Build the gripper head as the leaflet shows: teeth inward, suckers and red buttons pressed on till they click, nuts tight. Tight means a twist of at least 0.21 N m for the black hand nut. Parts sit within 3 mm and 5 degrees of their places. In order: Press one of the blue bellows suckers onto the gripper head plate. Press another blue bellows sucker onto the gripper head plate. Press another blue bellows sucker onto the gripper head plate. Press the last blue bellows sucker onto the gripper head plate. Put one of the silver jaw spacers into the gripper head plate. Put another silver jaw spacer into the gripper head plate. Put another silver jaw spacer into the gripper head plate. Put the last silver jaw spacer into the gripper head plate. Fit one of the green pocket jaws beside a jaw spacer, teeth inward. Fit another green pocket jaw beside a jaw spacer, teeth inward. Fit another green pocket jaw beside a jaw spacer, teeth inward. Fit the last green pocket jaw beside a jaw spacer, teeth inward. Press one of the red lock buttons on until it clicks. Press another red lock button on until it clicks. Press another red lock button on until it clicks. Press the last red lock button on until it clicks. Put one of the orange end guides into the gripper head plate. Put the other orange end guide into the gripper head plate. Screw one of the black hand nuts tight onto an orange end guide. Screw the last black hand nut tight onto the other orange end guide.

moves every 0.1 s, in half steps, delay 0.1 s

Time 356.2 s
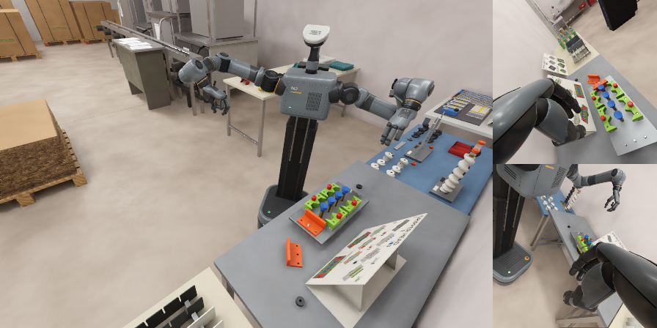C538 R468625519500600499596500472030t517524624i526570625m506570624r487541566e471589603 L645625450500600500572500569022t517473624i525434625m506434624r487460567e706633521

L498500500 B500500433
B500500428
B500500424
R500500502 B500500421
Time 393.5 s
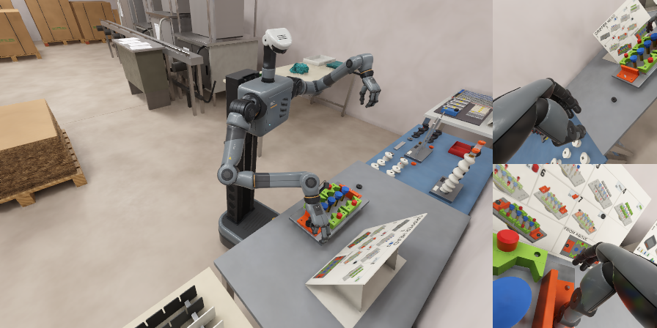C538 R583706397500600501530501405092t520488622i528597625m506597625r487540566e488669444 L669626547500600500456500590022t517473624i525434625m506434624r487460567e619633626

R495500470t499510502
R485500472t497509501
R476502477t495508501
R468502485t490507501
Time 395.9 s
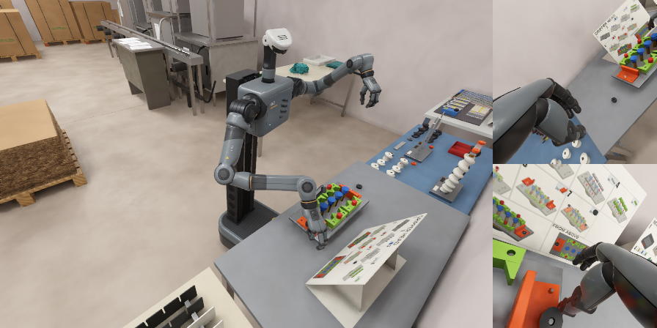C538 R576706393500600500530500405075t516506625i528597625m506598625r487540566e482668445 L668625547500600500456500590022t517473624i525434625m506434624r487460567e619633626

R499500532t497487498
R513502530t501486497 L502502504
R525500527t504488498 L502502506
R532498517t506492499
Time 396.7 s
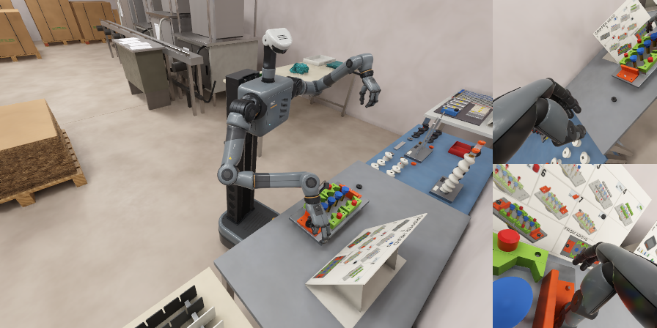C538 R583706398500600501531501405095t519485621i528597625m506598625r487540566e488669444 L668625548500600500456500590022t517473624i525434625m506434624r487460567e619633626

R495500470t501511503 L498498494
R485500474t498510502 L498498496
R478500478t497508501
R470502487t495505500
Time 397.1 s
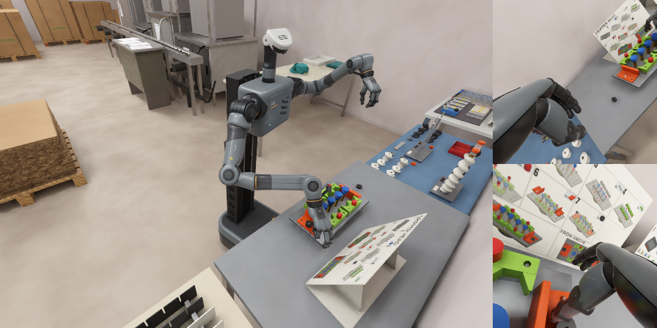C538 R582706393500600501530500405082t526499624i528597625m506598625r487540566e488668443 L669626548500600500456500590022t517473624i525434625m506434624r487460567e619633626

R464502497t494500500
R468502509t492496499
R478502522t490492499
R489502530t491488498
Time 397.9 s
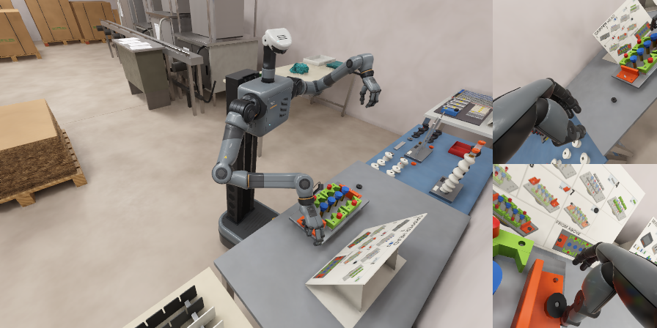C538 R575706397500600500530500405090t510491622i528597625m506598625r487540566e481668446 L668625547500600500456500590022t517473624i525434625m506434624r487460567e619633626

R504500502t506497500
Rt506502501
R498500500t506504501
R504500504t505506502
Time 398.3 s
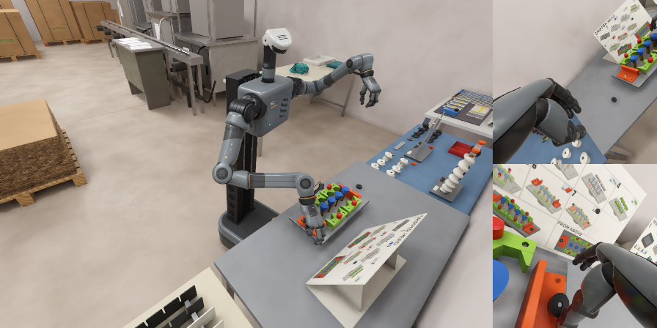C538 R575706398500600501531501405093t515488622i528597625m506598625r487540566e481668445 L668625548500600500456500590022t517473624i525434625m506434624r487460567e619633626

R514500510t505507502 L500500498
R522500510t505507502
R526500505t505508502
R528500497t505510502
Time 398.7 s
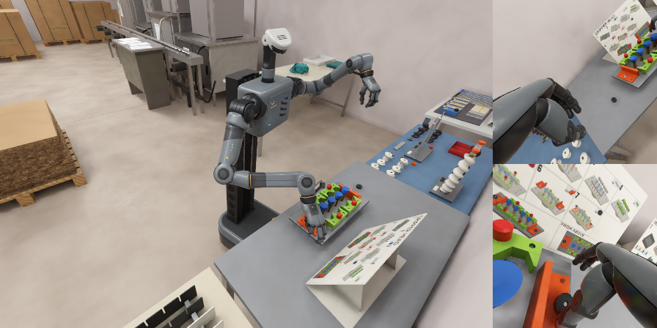C538 R579706400500600501531501405092t517489622i528597625m506598625r487540566e484669445 L668625548500600500456500590022t517473624i525434625m506434624r487460567e619633626

R524500487t503511503 L502502498
R515502476t501511502
R507500472t499510502
R497500472t497509502
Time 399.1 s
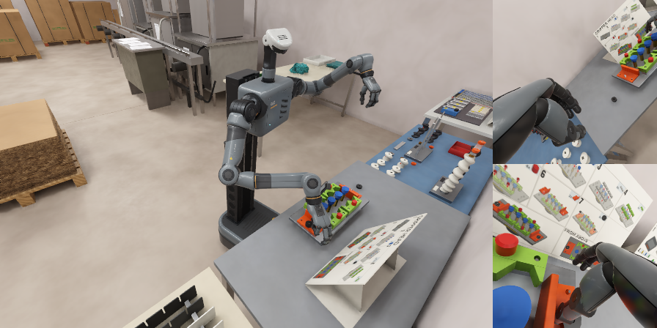C538 R583706396500600501530501405084t522496624i528597625m506598625r487540566e488669444 L669626548500600500456500590022t517473624i525434625m506434624r487460567e619633626

R489500474t495506501
R480500480t494502500
R474502487t493500499
R470502495t493496499
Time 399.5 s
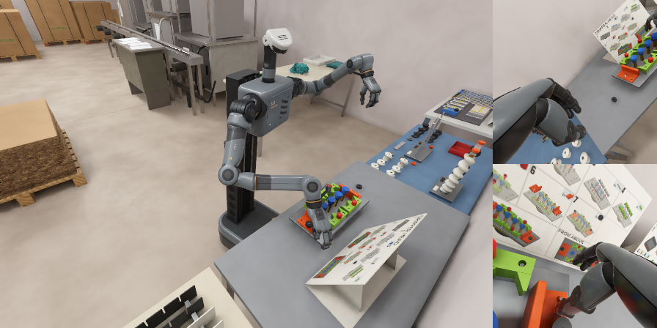C538 R580706392500600501530501405077t519504625i528597625m506598625r487540566e486668443 L669626547500600500456500590022t517473624i525434625m506434624r487460567e619633626

R472500505t494494499
R478500516t496491499
R485500524t499490498
R497500528t500489498
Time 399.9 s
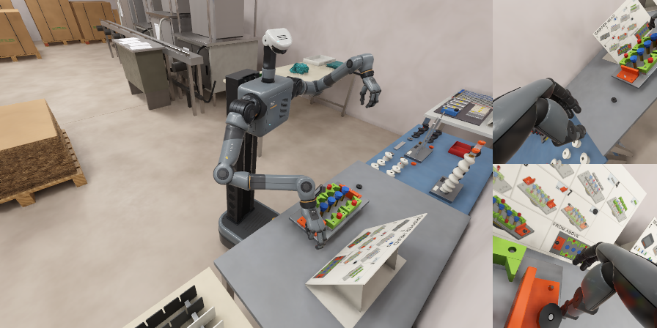C538 R575706394500600500530500405079t512502625i528597625m506598625r487540566e481668445 L668625547500600500456500590022t517473624i525434625m506434624r487460567e619633626

R507500528t503489498 L500500504
R515500526t505491498e508502500
R523498525t507494499
R522498518t508498500
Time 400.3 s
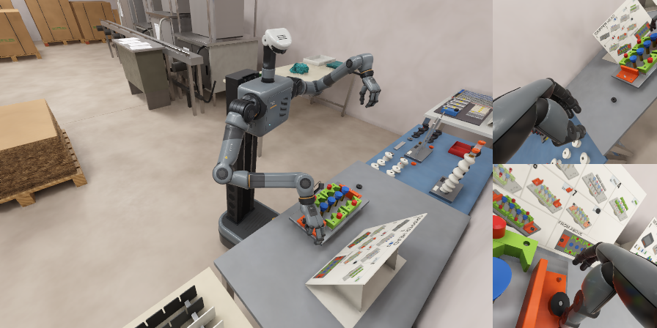C538 R578706400500600500531500405092t514488621i528597625m506598625r487540566e482669446 L668625547500600500456500590022t517473624i525434625m506434624r487460567e619633626

R514500508t507502501
Rt502505502
R498500498t499506502
R494500498 L498498498
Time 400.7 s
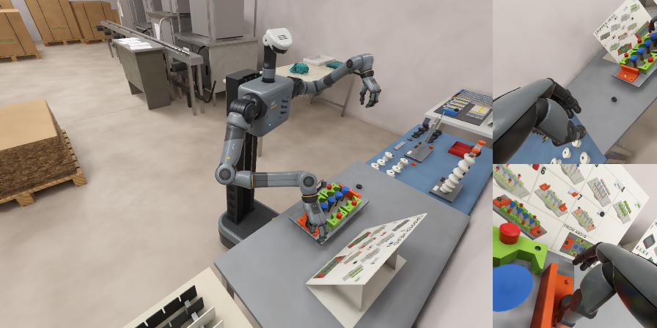C538 R579706401500600501530501405090t518491623i528597625m506598625r487540566e484669446 L668625548500600500456500590022t517473624i525434625m506434624r487460567e619633626

R496500498t498506501
R496500504500492500500t498503501i499495500m500495500
R494500516500478500500i499489500m500489500
R487500524500466500500t499501500i499488500m500488500
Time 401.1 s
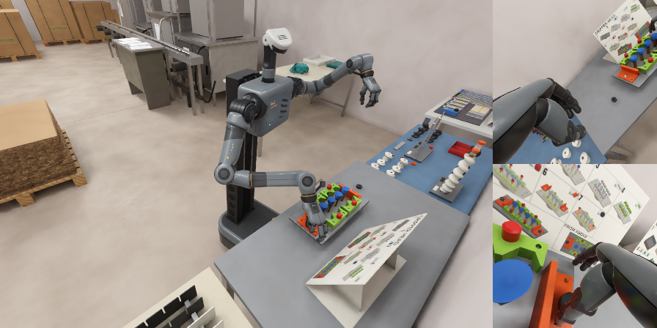C538 R578706402500600501537501407082t517494624i528592625m506593625r487540566e481668446 L669626547500600500456500590022t517473624i525434625m506434624r487460567e619633626

R485500528500462500500t500499500i499489500m500488500
R487498526500462500500t500501500i500501500m500500499
R492500520500462500500t500509501i500498500m500498499r500500499 L500500500
R496500512500464498500t500520502i500494500m500495499r500500497e466470487
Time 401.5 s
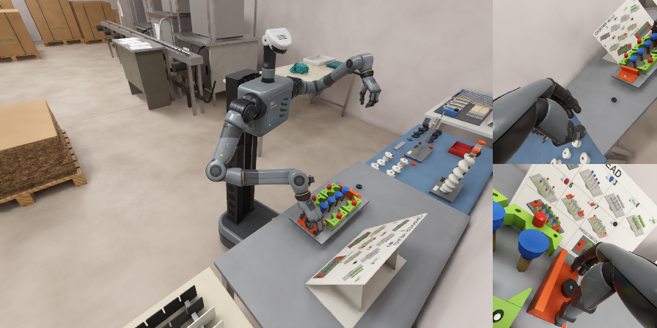C538 R575706407500600500562500421073t517496624i527586625m506585624r487540566e472664445 L668625547500600500456500590022t517473624i525434625m506434624r487460567e619633626

R500500504500464498500t500523501i499489499m500490499 L500500500
R500500500500462500500t500517500i499493499m500493499r500500497
R500502500500462500500t501513498i500494499m500494499r500500497
R502502498500464498500i500496500m500495500r500500497
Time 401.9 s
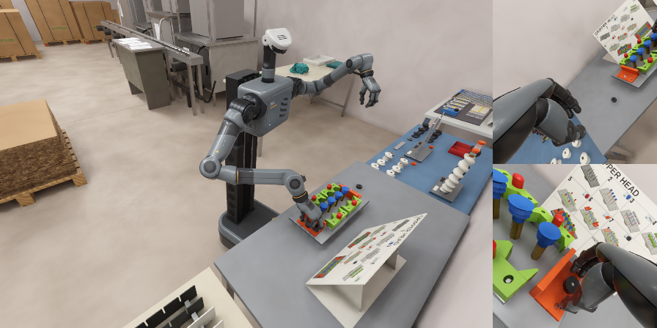C538 R575705408500600500581500441042t517517625i526575624m506576623r487540562e467657441 L668625547500600500456500590022t517473624i525434625m506434624r487460567e619633626

R500500498500464498500t501512497i500494500m500493500
R500498500500472500500t499496500i500504501m500504502r500500505
R500498500500486500500t499493500
R500498498t499491500r500500505
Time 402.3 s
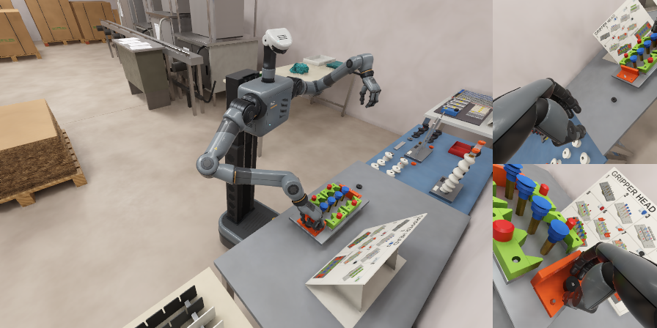C538 R575706408500600500591500458040t517519624i526575625m506576624r487540565e466652438 L668625547500600500456500590022t517473624i525434625m506434624r487460567e619633626

Rt500496500
Rt500499500i500501500
Rt500501500 L500500498
R498502500
Rm500502500
R500504500
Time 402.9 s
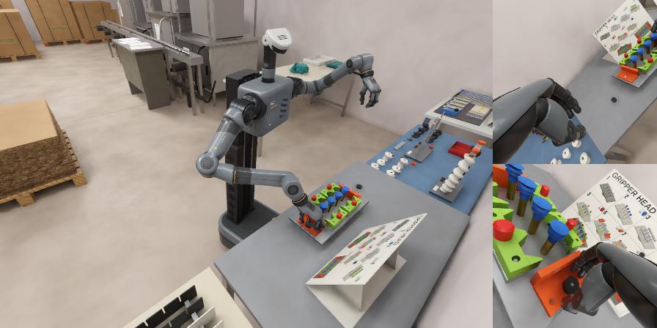C538 R575705408500600500591500458046t517515623i526578625m506577625r487540566e465652438 L668625547500600500456500590022t517473624i525434625m506434624r487460567e619633626

hold
R500502500
hold
Rt500503500i500497500m500499501
Rt500505500i500495500m500496500
Rt500505500i499495500m500496500
Rt500504500i499494500m500495500
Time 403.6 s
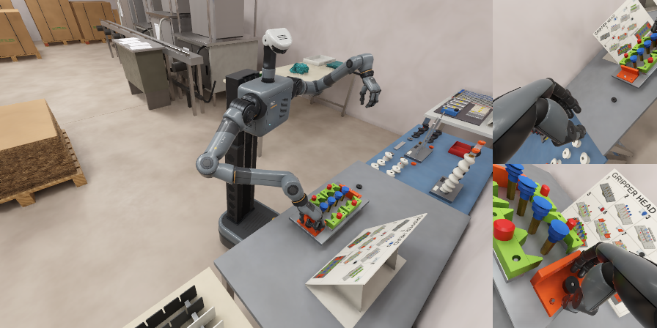C538 R575706408500600500591500458040t517518624i526574625m506575624r487540566e465652438 L668625547500600500456500590022t517473624i525434625m506434624r487460567e619633626

Rt500504500i499494500m500495500
Rt500504500i499494500m500495500
Rt500504500i499494500m500495500
Rt500499500i499494500m500495500
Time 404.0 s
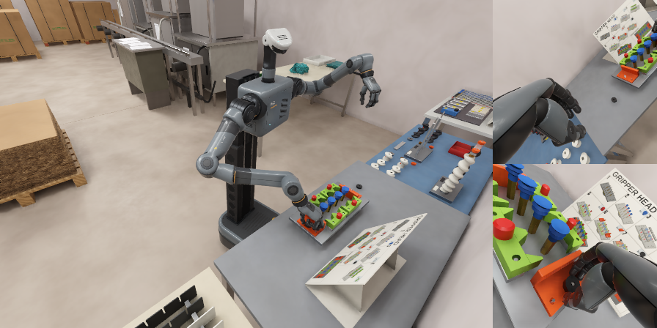C538 R575706408500600500591500458029t517522624i525567625m506569624r487540566e465652438 L668625547500600500456500590022t517473624i525434625m506434624r487460567e619633626

Ri500496500m500495500
R500500500i500499499m500495500
R498500500500506500500m500495500
R498500500500530500500t500502500i500498499m500501500
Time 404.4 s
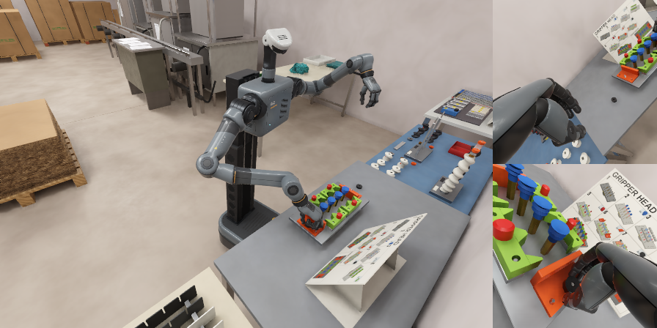C538 R575706408500600500590500457027t517521624i525566625m506564625r487540566e466652438 L668625547500600500456500590022t517473624i525434625m506434624r487460567e619633626

R498500500500558500500t501513498i499491499m500496498r500500499
R498502502500572500500t502524493i499486496m500490495r500500497
R498502502500576500500t503531490i498481494m500486494
R500500502500576502500m500488495r500500497e551552527
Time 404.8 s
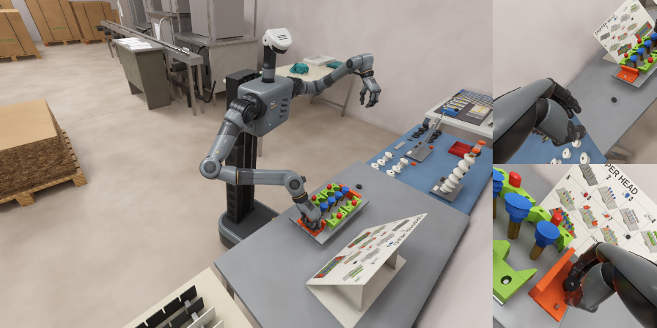C538 R575706408501600500560500420021t515525623i525564625m506561623r487540564e471664446 L668625547500600500456500590022t517473624i525434625m506434624r487460567e619633626

R500500502500576502500t505530490i498480493m500487495r500500497
R498502502500576502500
R498502502500570502500r500500497
R500500502500544502500
